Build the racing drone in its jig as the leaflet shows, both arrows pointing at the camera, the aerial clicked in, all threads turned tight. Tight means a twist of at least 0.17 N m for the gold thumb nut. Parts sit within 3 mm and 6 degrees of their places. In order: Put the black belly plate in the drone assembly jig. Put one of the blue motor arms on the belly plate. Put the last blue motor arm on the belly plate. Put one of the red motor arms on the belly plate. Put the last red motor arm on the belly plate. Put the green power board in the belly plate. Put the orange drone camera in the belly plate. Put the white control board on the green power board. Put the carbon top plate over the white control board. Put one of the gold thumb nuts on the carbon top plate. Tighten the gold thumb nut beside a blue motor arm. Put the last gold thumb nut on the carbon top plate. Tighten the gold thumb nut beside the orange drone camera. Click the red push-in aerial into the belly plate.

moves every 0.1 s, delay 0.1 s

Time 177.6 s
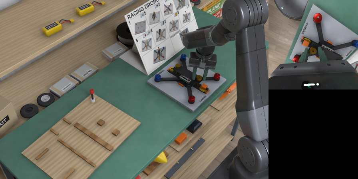C546 R572770524499600500400499510033e580642463

hold
hold
R501499498500500501467
hold
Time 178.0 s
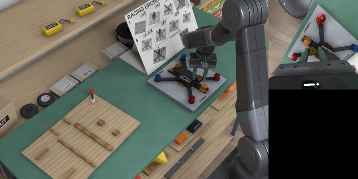C546 R572770524500600499400500504033e580642463

hold
R500499499
hold
hold
R500499499500508500500
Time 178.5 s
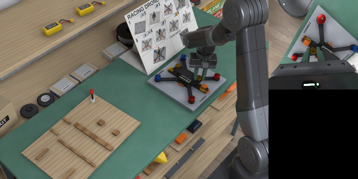C546 R573770524499600499400499504022e580642463

R500499499500521499500
R500499499500535499500
R500499499500546500500
R500499499500553500500
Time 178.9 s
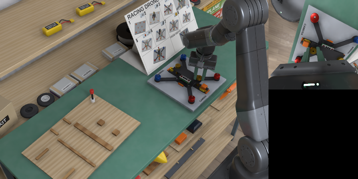C546 R573769524499600499406500533022e580642463

R501499499500555499500
R501499499500555499500
R501499499500555499500
R501499499500556499500
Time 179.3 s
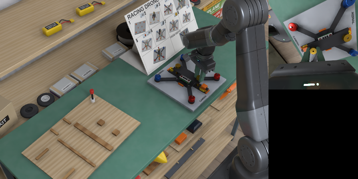C546 R572770524499600500459500591022e580642462

R501499499499556500500
R501500498499555500500
R501500498500555499500
R500500498500555499500
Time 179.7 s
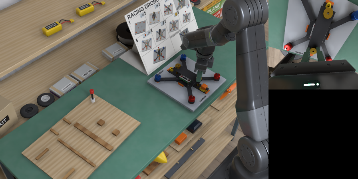C546 R573770524499600500540500592022e580642462

R501500498499556500500
R501500498499556500500
R501500498499555500500
R500500498500555500500
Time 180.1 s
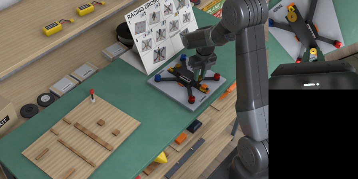C546 R573770524500600500595500532022e580642463

R500500498500556500500
R500500498500556500500
R500500498500555500500
R500500498500555500500
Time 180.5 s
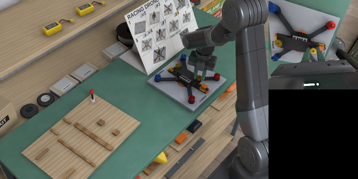C546 R573770524500600500587500451022e579642463

R500500499500555500500
R500500499500555500500
R500500499500556500500
R500500499500556500500
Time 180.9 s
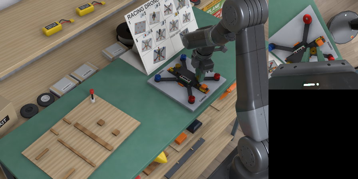C546 R573770524500600500523499403022e580642463

R500500499500555500500
R500500499500550500500
R500500499500542500500
R500500499500528500511
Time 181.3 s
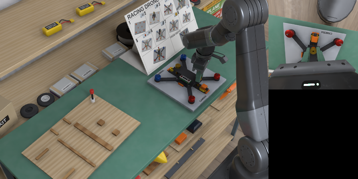C546 R573770524500600499446499416022e580642463

R500500499500512500500
R500500499500503500500
hold
hold
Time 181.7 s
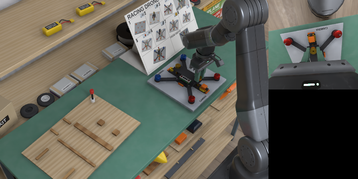C546 R573770524500600499426500432022e580642463

hold
R500499499500492500500
R500499499500479500500
R500499499500465500500
